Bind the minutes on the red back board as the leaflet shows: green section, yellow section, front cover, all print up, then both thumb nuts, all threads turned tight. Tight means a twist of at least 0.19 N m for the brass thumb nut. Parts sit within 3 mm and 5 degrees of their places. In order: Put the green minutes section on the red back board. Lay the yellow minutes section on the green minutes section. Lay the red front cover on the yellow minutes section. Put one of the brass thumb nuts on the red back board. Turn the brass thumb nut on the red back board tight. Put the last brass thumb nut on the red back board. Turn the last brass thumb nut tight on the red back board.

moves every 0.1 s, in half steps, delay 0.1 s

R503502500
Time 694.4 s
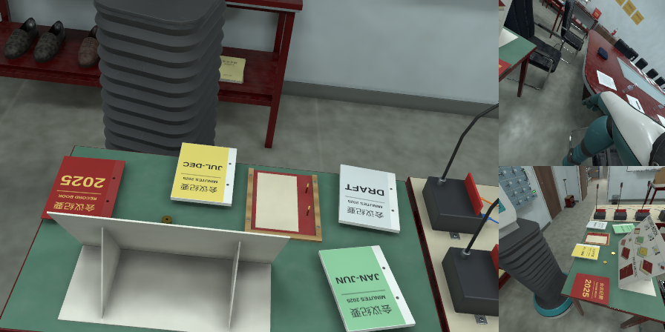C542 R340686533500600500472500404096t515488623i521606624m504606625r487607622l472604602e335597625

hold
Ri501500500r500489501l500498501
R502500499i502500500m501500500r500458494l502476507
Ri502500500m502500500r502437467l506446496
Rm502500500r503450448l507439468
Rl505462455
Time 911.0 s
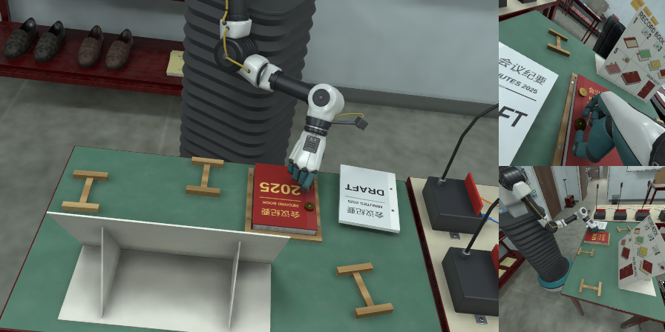C542 R563744506501600500467500406023t516520608i516574610m506543573r490540565l478539559e513702586

R491436539t500493507i499511511
R490436550t500493508i500510511
R490436553t500481512i501522509
R490446547t499480507i501517502
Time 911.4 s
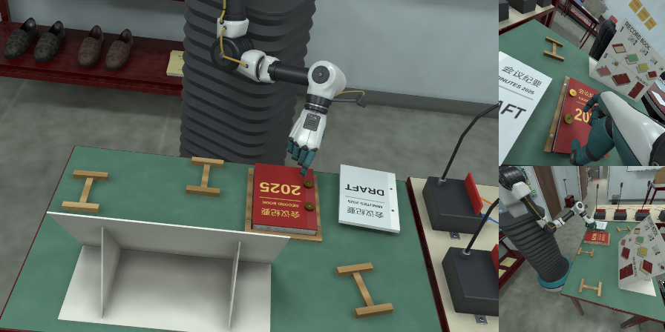C542 R561730514501600500467500406044t515508619i515591624m506543575r490540566l478539559e510703590

R493460535t500484502
R496478519t500492499
R499492508
R501500504
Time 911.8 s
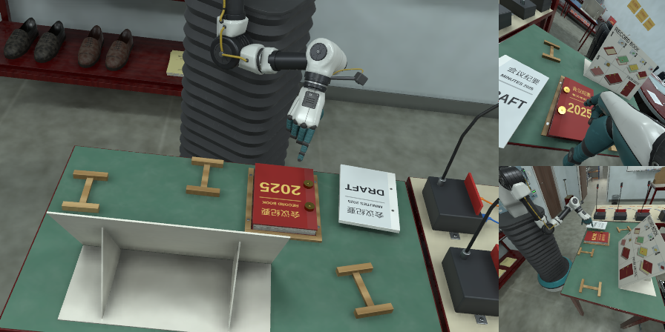C542 R560723520501600500467500406071t515488623i515606624m506543575r490540566l478539559e511704593

hold
hold
hold
hold
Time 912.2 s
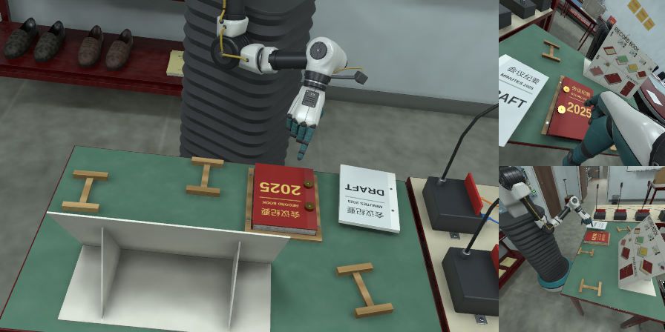C542 R560723520501600500467500406072t515488623i515605624m506543575r490540566l478539559e511704593

hold
hold
hold
hold
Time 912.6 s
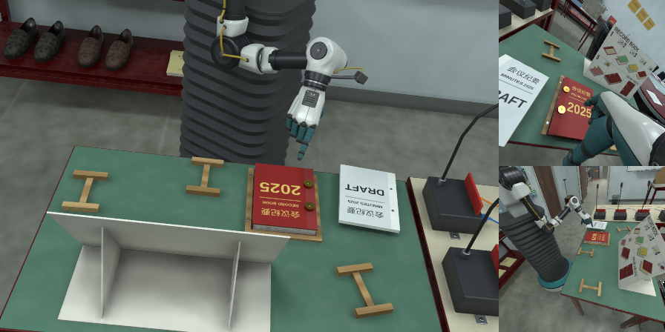C542 R560723520501600500467500406072t515488623i515605624m506543575r490540566l478539559e511704593

hold
hold
hold
hold
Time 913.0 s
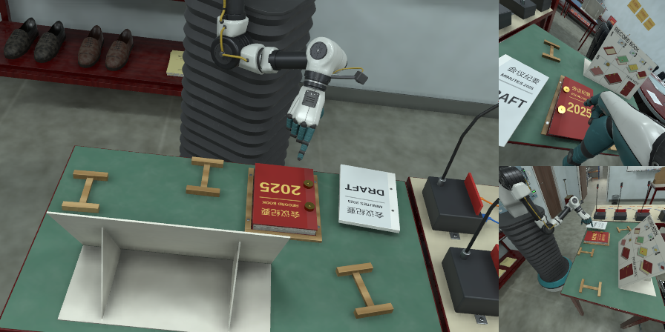C542 R560723520501600500467500406072t515488623i515605624m506543575r490540566l478539559e511704593

hold
hold
hold
hold
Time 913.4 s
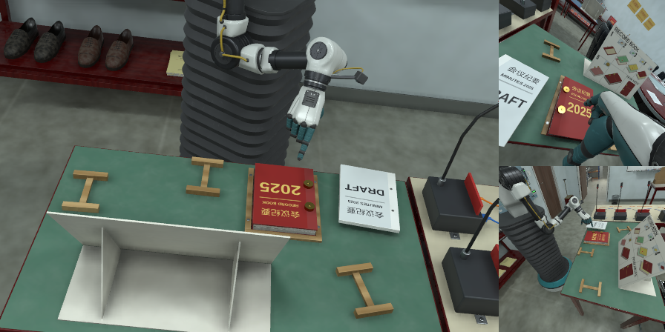C542 R560723520501600500467500406072t515488623i515605624m506543575r490540566l478539559e511704593

done
